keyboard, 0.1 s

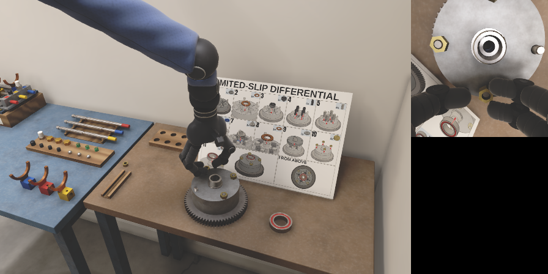R -25 642 765, 0 100 1, -92 0 -39, 19, tips 0 -21 158, 15 20 160, -15 20 160. Base. Camera 1524, -3 57 82, 100 6 0

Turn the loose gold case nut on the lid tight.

> a4 w3 thumb 0 -1 1
